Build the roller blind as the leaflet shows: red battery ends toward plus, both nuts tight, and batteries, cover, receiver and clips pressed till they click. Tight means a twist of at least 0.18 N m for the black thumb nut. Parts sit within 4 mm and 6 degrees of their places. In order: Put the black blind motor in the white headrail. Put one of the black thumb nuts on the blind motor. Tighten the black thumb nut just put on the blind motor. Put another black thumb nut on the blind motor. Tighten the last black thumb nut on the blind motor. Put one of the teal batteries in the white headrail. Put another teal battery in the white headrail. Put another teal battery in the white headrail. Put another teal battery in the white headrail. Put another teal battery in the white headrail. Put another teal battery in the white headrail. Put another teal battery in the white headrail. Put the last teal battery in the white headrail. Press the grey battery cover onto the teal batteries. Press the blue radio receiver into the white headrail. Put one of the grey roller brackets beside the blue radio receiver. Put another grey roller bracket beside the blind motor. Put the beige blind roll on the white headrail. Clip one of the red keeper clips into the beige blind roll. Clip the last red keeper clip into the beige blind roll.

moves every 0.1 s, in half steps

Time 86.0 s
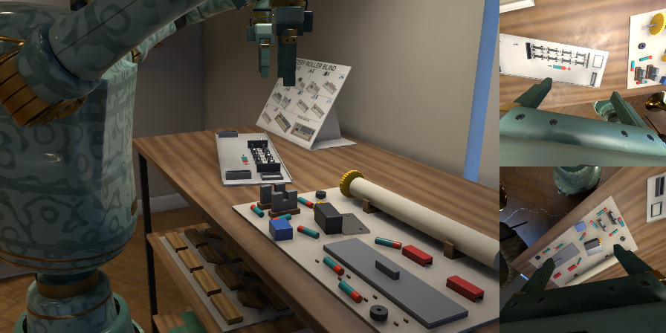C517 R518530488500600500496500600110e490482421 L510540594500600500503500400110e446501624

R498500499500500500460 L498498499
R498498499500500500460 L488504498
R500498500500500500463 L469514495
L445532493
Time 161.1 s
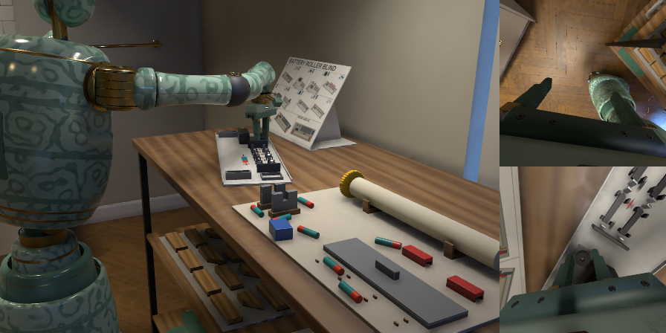C517 R508604669500600500446500416033e489550598 L330580703500600500581500441110e262541683

R501498498500382500500
R500498500500382500500
R498498499500384500500
R499498497500384500500
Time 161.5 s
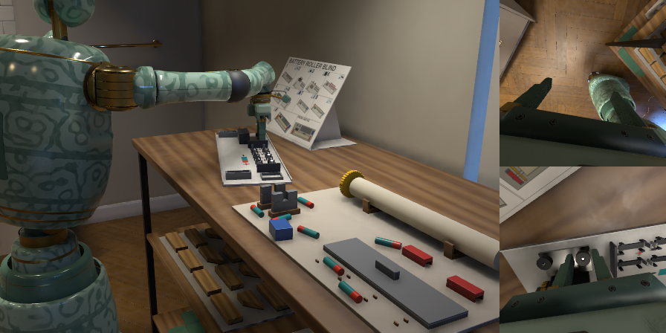C517 R508604669500600500518500402033e489548598 L330580703500600500581500441110e262541683

R501498498500382500500
R501500498500382500500
R500498500500382500500
R501498498500382500500
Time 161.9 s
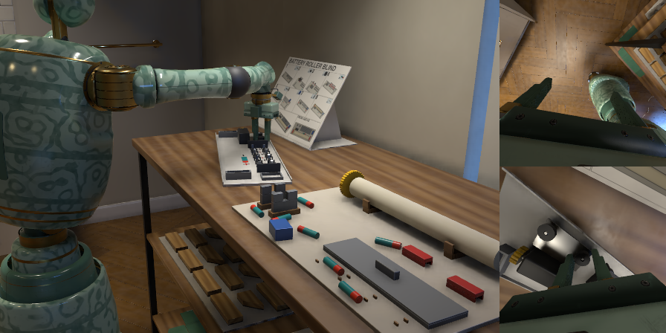C517 R508604669500600500591500458033e489545598 L330580703500600500581500441110e262541683

R501498498500382500500
R501498498500382500500
R500500500500382500500
R500498500499384502500
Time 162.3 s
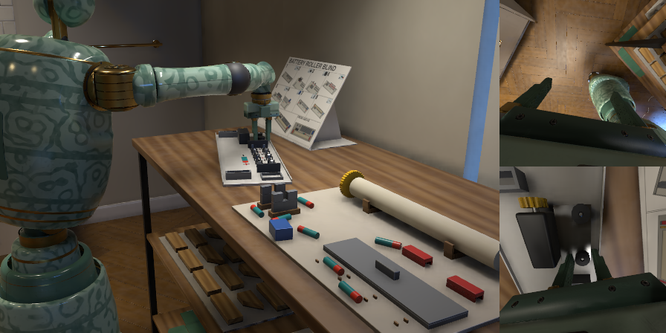C517 R509604668501600500591499541033e489543598 L330580703500600500581500441110e262541683

R500498500499384502500
R500498500500382500500
R498498499500382500500
R498498499500382500500
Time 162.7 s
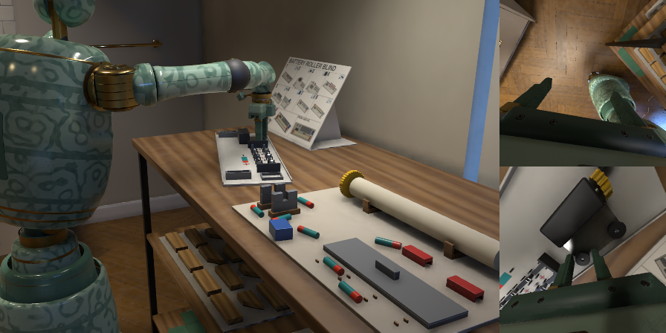C517 R509604669501600500530500595033e489541599 L330580703500600500581500441110e262541683

R500498500500382500500
R500500500499382502500
R500498500500398500467
R498498499500478500500e501506498
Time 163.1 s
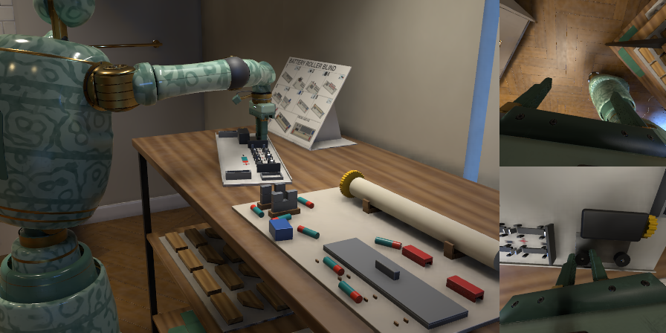C517 R509604669501600500457500590025e489539599 L330580703500600500581500441110e262541683

R499498497500564500500
R498498499500608500500
R498498499500618500500
R498498499500618500500
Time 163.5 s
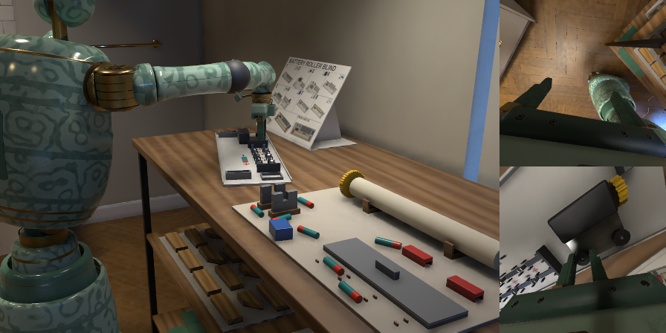C517 R509604669500600500530500595025e489541599 L330580703500600500581500441110e262541683

R498498499500616500500
R498498499500616500500
R498498499500618500500
R498498499500618500500
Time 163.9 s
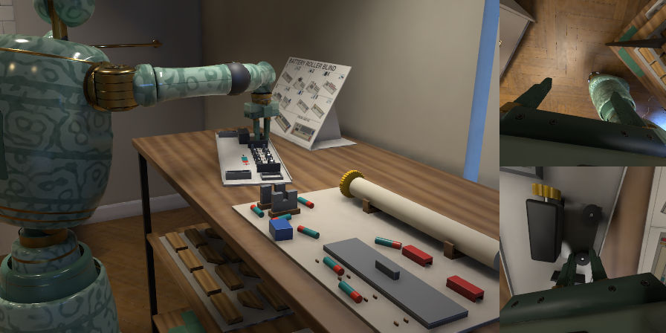C517 R509604668500600500592500540025e489543599 L330580703500600500581500441110e262541683

R498498499500616500500
R498498499501616498500
R498498499501618498500
R500498500500618500500
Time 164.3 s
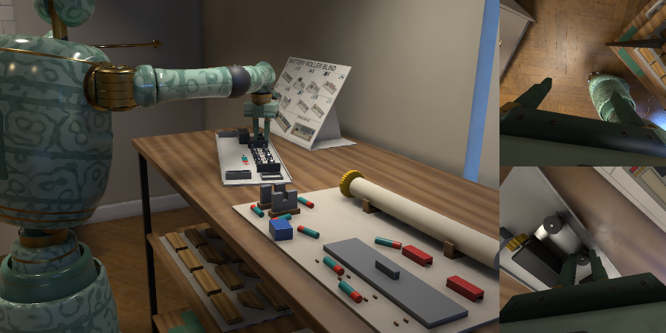C517 R508604668500600500591500458025e489544598 L330580703500600500581500441110e262541683

R500498500500616500500
R500498500501616498500
R500498500500618500500
R500498500500618500500e499518502
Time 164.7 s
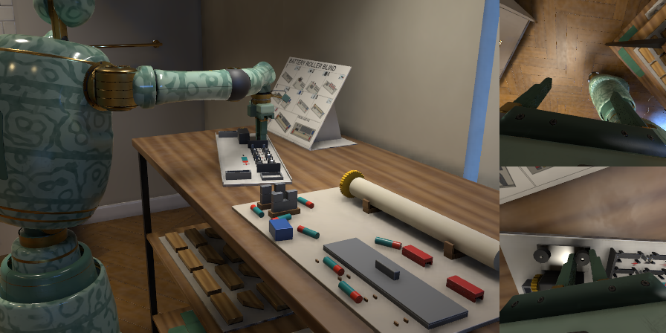C517 R508604669500600500529500404025e489547598 L330580703500600500581500441110e262541683

R500498500500618500500
R500498500500616500500
R500498500500616500500
R500498500500618500500
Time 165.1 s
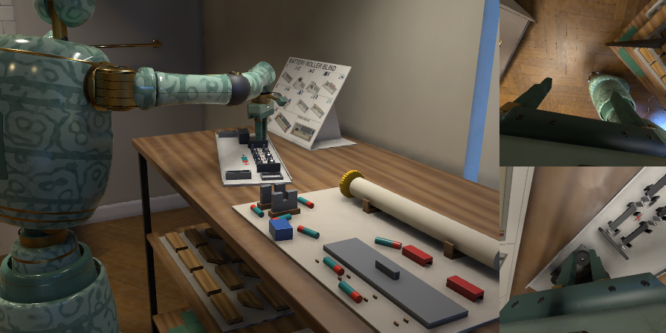C517 R508604669500600501447501415025e489550598 L330580703500600500581500441110e262541683

R500498500500618500500
R500498500500616500500
R501498498500616500500
R501498498500618500500
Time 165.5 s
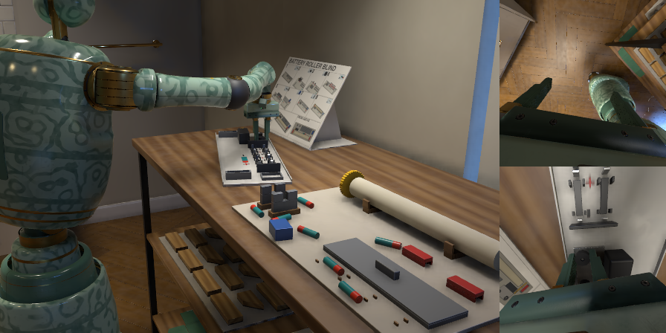C517 R509604669500600501401500483025e489552598 L330580703500600500581500441110e262541683

R501498498500618500500
R501498498500618500500
R501498498500610500500
R501498498500570500500
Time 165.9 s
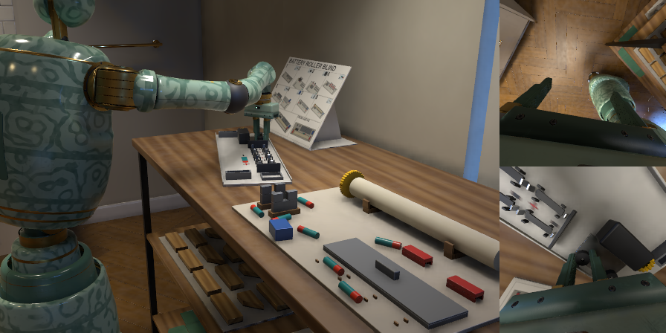C517 R509604669500600501419500559025e488555599 L330580703500600500581500441110e262541683

R500498500500526500500
hold
hold
R500498500500452500510
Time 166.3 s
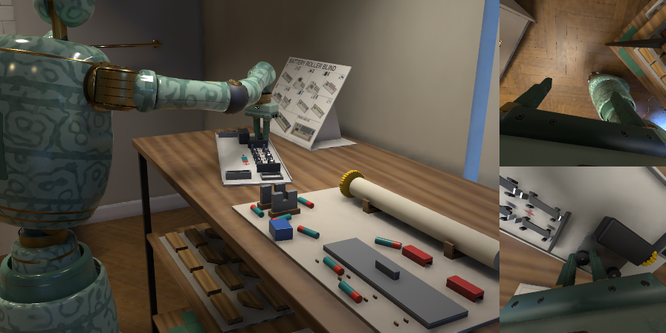C517 R509604669500600501420500561025e488556599 L330580703500600500581500441110e262541683

R498498499500406500508
R498498499500382500500
R498498499500382500500
R498498499500382500500
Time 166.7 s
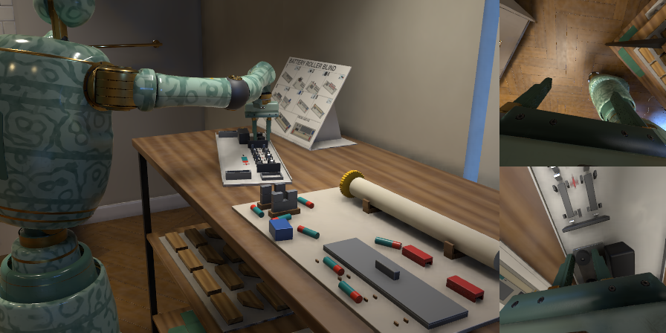C517 R509604669500600501402500482033e488553599 L330580703500600500581500441110e262541683

R499498497500384500500e503492499
R499498497500382500500
R498498499500382500500
R498498499500384500500
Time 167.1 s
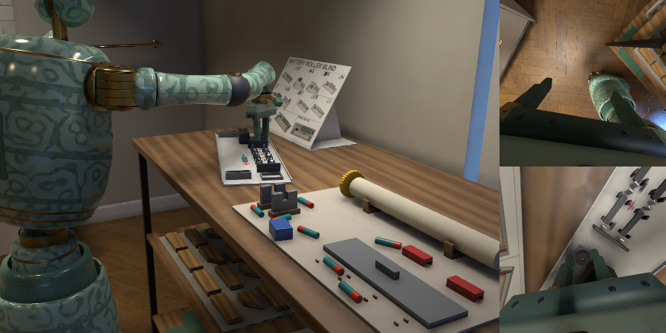C517 R508604669500600501448500414033e489550598 L330580703500600500581500441110e262541683

R499500497500384500500
R501498498500382500500
R501498498500382500500
R500498500500384500500
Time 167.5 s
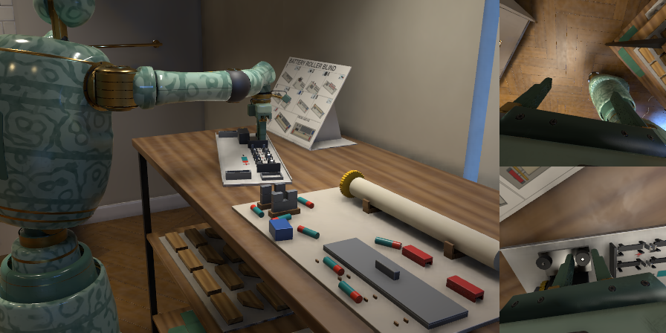C517 R508604669500600500530500405033e489547598 L330580703500600500581500441110e262541683

R498500499500384500500
R498498499500384500500
R501498498500382500500
R501498498500382500500
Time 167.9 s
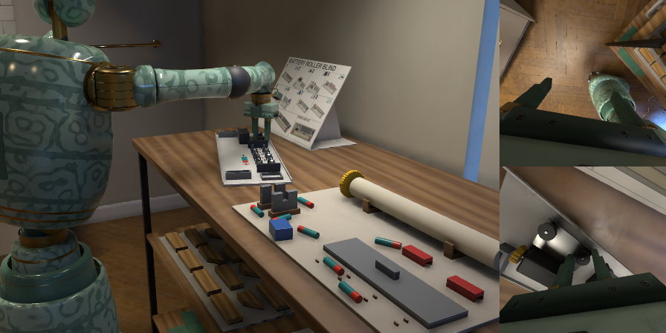C517 R509604668500600500591500460033e489545598 L330580703500600500581500441110e262541683

R501498498502382501500
R500498500502384501500
R501500498500384500500
R500498500500384500500
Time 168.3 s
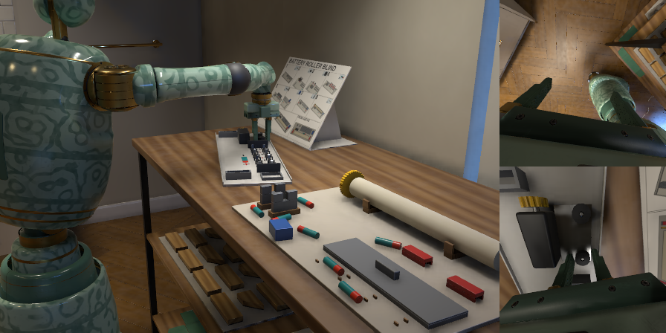C517 R509604668500600500595500531033e489543598 L330580703500600500581500441110e262541683

R500498500500382500500
R500500500500382500500
R500500500500384500500
R500498500500384500500
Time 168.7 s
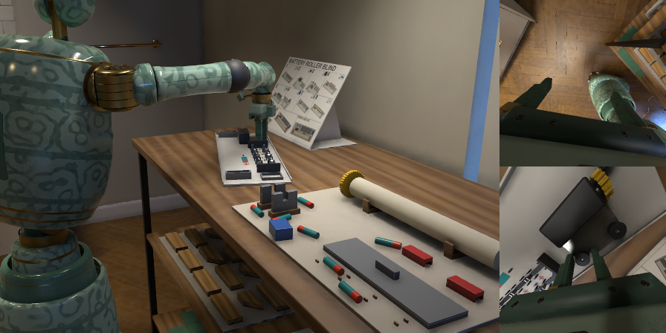C517 R509605669500600500529499596033e489541599 L330580703500600500581500441110e262541683

R498498499500382500500
R498498499500382500500
R500498500500398500467
R500498500500478500500
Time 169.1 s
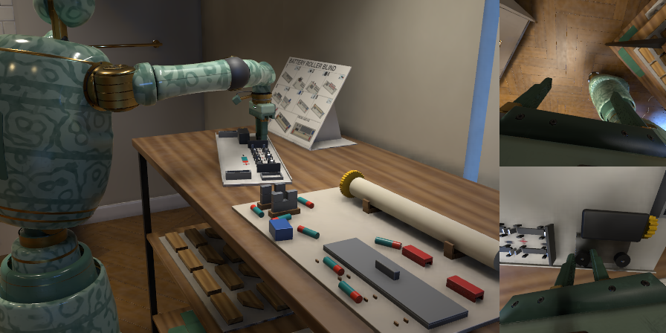C517 R509604669500600501457500590024e489539599 L330580703500600500581500441110e262541683

R500498500500562500500
R499498497500608500500e503512499
R499498497500618500500
R499498497500618500500
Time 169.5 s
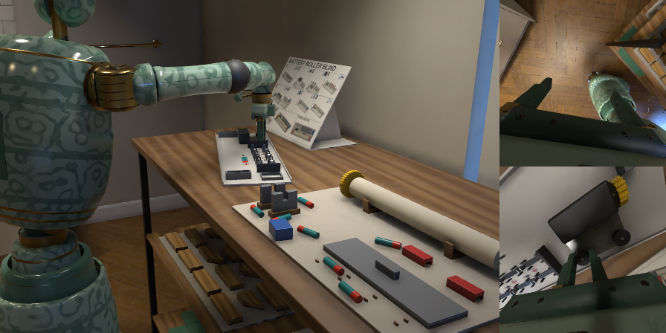C517 R509604669500600500519499598024e489541598 L330580703500600500581500441110e262541683

R498498499500616500500
R498498499500616500500
R498498499500616500500
R498498499500616500500
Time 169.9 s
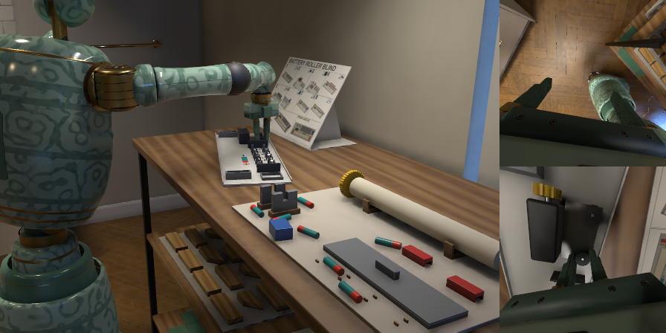C517 R509604668500600500591500542024e489543598 L330580703500600500581500441110e262541683

R498498499500618500500
R498498499500618500500
R498498499500616500500
R498498499500616500500
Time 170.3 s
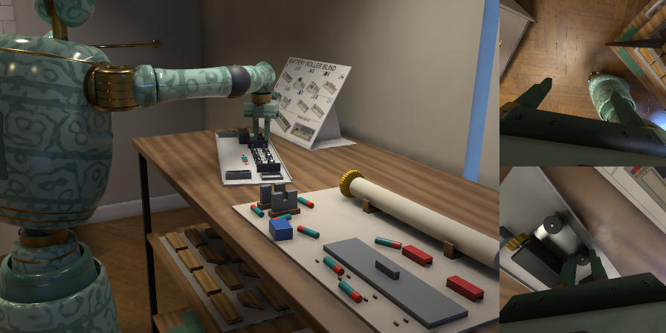C517 R509605668500600500592500460024e489544598 L330580703500600500581500441110e262541683

R498498499500616500500
R498498499500618500500
R500498500500618500500e498518499
R500498500500616500500
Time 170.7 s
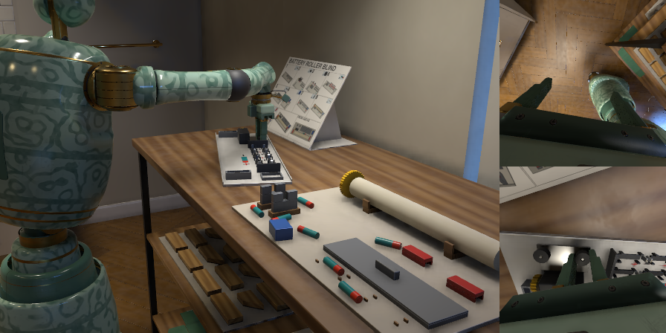C517 R508605669500600500530500405024e489547598 L330580703500600500581500441110e262541683

R500498500501616498500
R500498500501616498500
R500498500500616500500
R500498500500616500500
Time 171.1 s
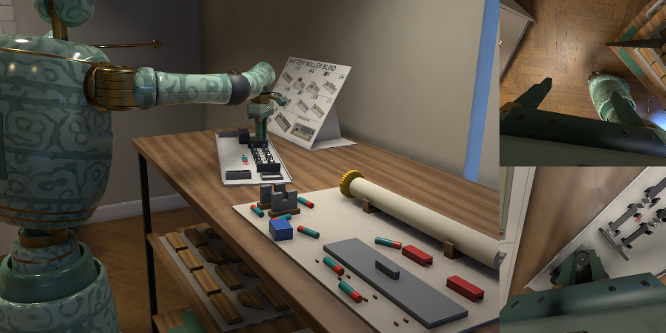C517 R508605669500600500449500414024e489550598 L330580703500600500581500441110e262541683

R500498500500618500500
R500498500500618500500
R500498500500616500500
R500498500500616500500
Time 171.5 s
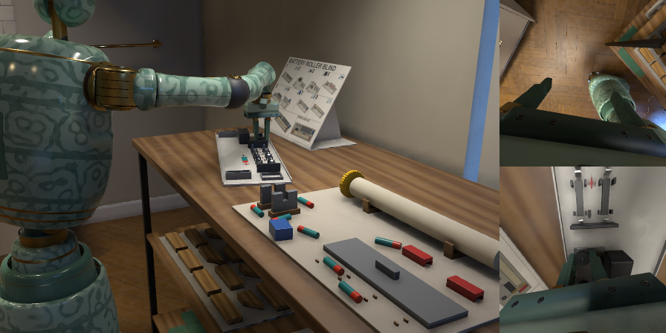C517 R509605669500600500402500481024e488552599 L330580703500600500581500441110e262541683

R500498500501616498500
R500498500501616498500
R500498500501610498500
R500498500500570500500
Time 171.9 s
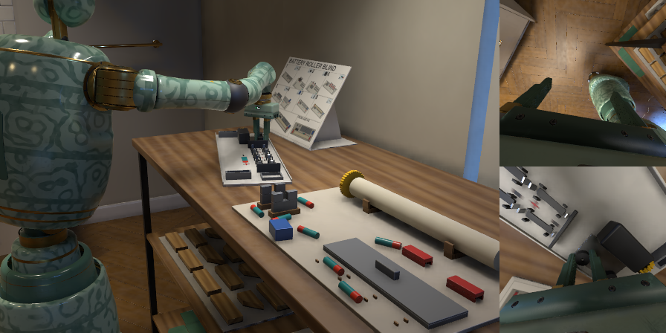C517 R509605669500600500418500557024e488555599 L330580703500600500581500441110e262541683

R500498500500526500500
hold
hold
R500498500500454500510
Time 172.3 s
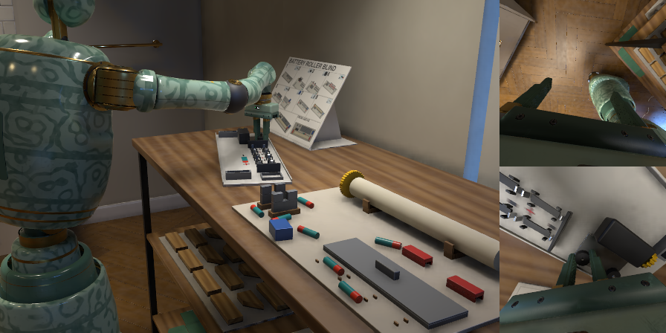C517 R509605669500600500419500558025e488555599 L330580703500600500581500441110e262541683

R500498500500406500509
R498498499500384500500
R499500497500382500500
R498498499500382500500
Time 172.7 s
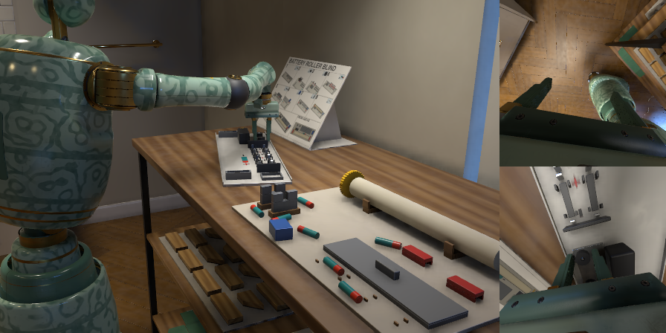C517 R509605669500600500402500480033e488552599 L330580703500600500581500441110e262541683

R498498499500384500500
R498498499500384500500
R499500497500384500500e502496496
R499500497500384500500
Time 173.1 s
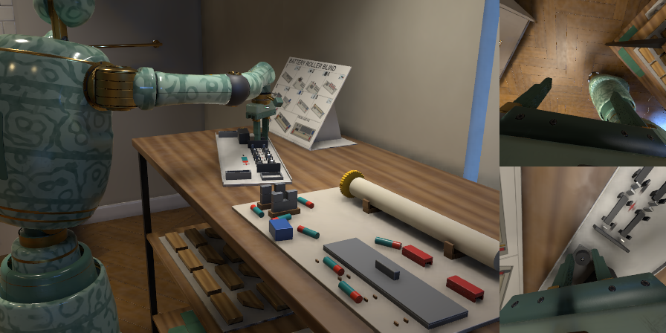C517 R508605669500600500450500414033e489550598 L330580703500600500581500441110e262541683

R499498497500384500500
R501496498500382500500
R501498498500382500500
R500500500500384500500
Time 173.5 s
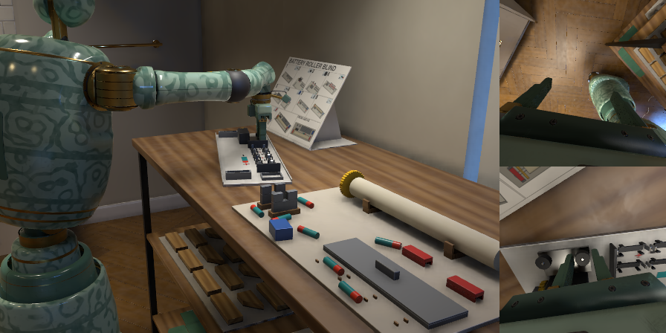C517 R508605669500600500532500405033e489548598 L330580703500600500581500441110e262541683

R498500499500384500500
R499498497500384500500
R501498498500384500500
R501498498500384500500
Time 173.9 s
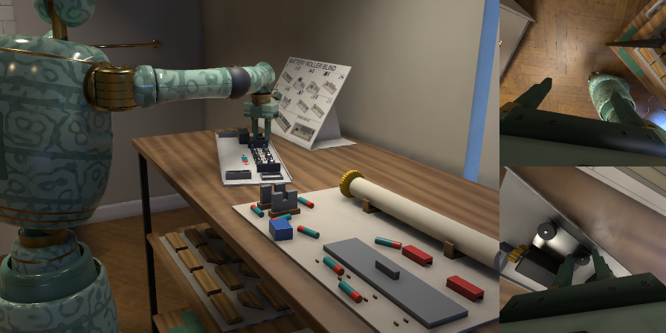C517 R508605668500600500592500461033e489545598 L330580703500600500581500441110e262541683

R500498500500384500500
R500498500500384500500
R500500500499384502500
R500498500499384502500
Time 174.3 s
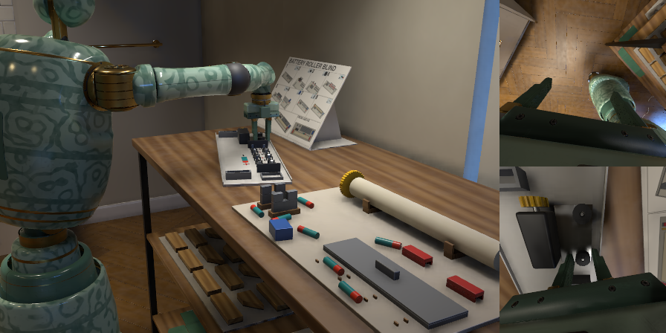C517 R509605668500600500595500532033e489543599 L330580703500600500581500441110e262541683

R500498500500384500500
R501498498500382500500
R501498498500382500500
R500498500500384500500
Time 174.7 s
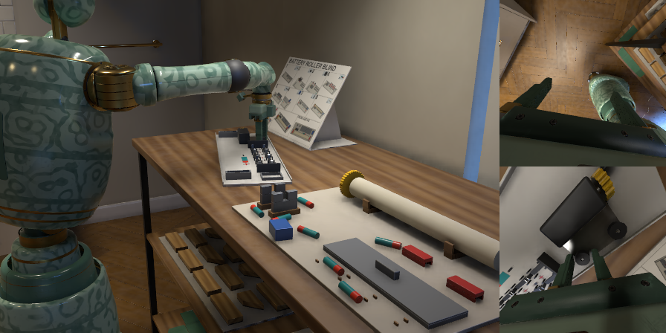C517 R509605669501600500528500596033e489541599 L330580703500600500581500441110e262541683

R498500499500384500500
R498500499499384502500
R500498500499400502467
R500498500500476500500
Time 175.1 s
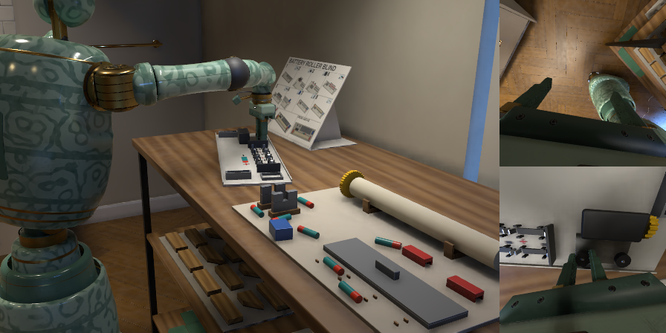C517 R509605669500600500457500590023e489540599 L330580703500600500581500441110e262541683

R500498500500562500500
R498498499500608500500
R498498499500616500500
R498498499500616500500e502514496
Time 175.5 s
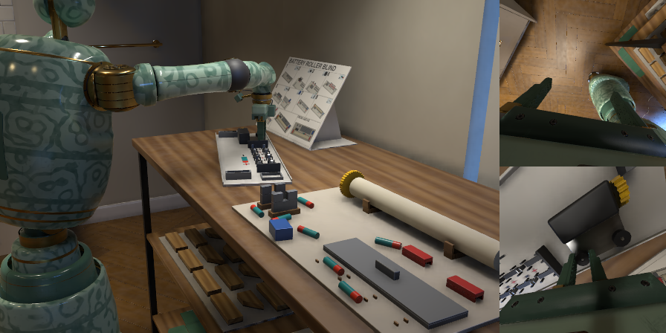C517 R509605669500600500529500596023e489540599 L330580703500600500581500441110e262541683

R499498497500618500500
R499498497500618500500
R498498499500618500500
R498498499500616500500
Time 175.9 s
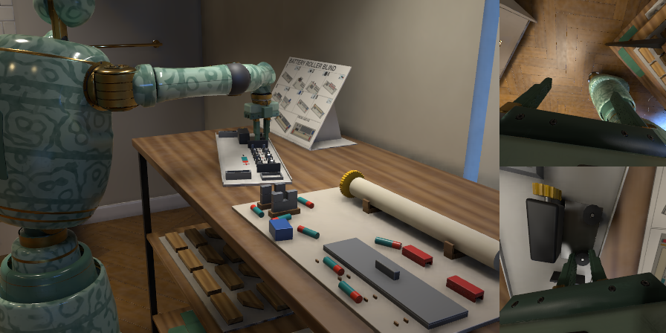C517 R509605668500600500591500541023e489543598 L330580703500600500581500441110e262541683

R498498499500616500500
R498498499500616500500
R498498499500616500500
R498498499500616500500
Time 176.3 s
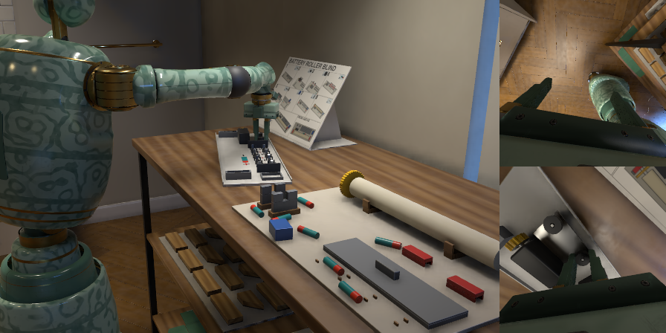C517 R509605668500600501592500460023e489545598 L330580703500600500581500441110e262541683

R498498499500618500500
R498498499500618500500
R500498500500616500500
R500498500500616500500
